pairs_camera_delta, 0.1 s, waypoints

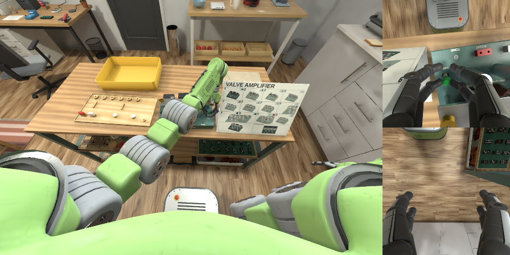R 600 233 565, 0 52 86, 1 -86 52, 126, tips 18 -74 147, 18 74 147, -18 74 147, -18 -74 147. L 103 -85 752, -5 70 71, -99 -15 7, 12, tips 18 14 147, 18 -14 147, -18 -14 147, -18 15 147. Base. Camera 1474, 0 -52 -86

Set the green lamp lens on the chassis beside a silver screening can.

R: position x=+0 y=+0 z=+0 rotation rx=-0.1 ry=-0.3 rz=-0.5 index index_x=+0 index_y=+0 index_z=+0 middle middle_x=+0 middle_y=+0 middle_z=+0 ring ring_x=+0 ring_y=+0 ring_z=+0 | L: position x=+0 y=-1 z=+0 grip=-1 thumb thumb_x=+0 thumb_y=+0 thumb_z=+0 index index_x=+0 index_y=+0 index_z=+0 middle middle_x=+0 middle_y=+7 middle_z=-2 ring ring_x=+0 ring_y=-7 ring_z=-3 | base forward=+0 left=+0 turn_left=+0.0
